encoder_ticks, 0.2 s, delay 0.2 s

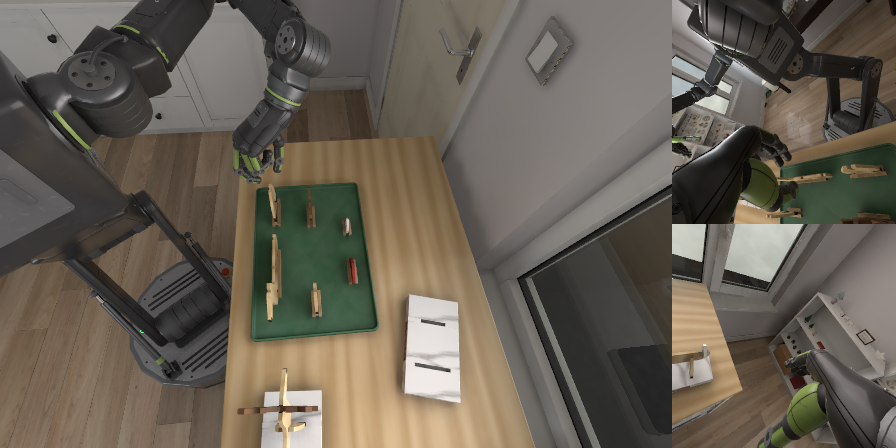R joints 88 28 -63 91 -124 95 -128, 577 -115 320, 0 0 -100, 100 0 0, 96, tips 15 -12 123, 21 106 124, 4 106 125, -13 107 122, -28 104 102. L joints 72 122 -69 128 140 -81 -102, 200 368 247, 22 -6 -97, 22 98 -1, 28, tips 15 -25 124, 23 -68 125, 6 -68 125, -10 -40 66, -21 -39 60. Torso joints 452. Base. Camera 561 214 720, -35 33 -88, 65 76 3
3047,2369,1330,3078,638,3130,597,96,15,-12,123,21,106,124,4,106,125,-13,107,122,-28,104,102,2868,3431,1263,3507,3636,1126,885,28,15,-25,124,23,-68,125,6,-68,125,-10,-40,66,-21,-39,60,452,0,0,2048

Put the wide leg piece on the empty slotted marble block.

3046,2369,1330,3078,638,3130,597,96,15,-12,123,21,106,124,4,106,125,-13,107,122,-28,104,102,2873,3448,1128,3498,3561,1053,601,28,15,-26,124,23,-68,125,6,-68,125,-10,-40,65,-21,-39,59,452,0,0,2048
